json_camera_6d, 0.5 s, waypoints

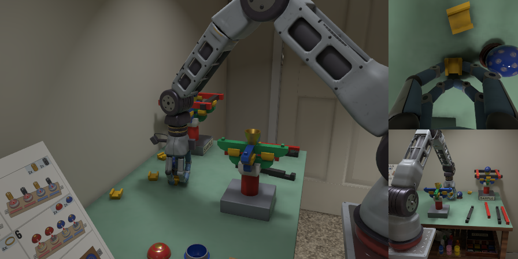R -46 154 995, 2 95 32, 27 -32 91, 26, tips 18 -20 147, 18 22 147, -18 6 143, -18 -6 142. Base. Camera 1263, -2 -95 -32
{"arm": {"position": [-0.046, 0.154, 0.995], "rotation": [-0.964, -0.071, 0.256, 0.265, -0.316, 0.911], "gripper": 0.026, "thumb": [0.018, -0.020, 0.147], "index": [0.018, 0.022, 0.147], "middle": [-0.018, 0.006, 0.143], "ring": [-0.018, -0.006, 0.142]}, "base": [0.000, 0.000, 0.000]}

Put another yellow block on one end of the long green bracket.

{"arm": {"position": [-0.041, 0.109, 0.977], "rotation": [-0.996, -0.014, 0.085, 0.085, -0.324, 0.942], "gripper": 0.011, "thumb": [0.018, -0.002, 0.140], "index": [0.018, -0.005, 0.136], "middle": [-0.018, -0.007, 0.136], "ring": [-0.018, 0.006, 0.136]}, "base": [0.000, 0.000, 0.000]}
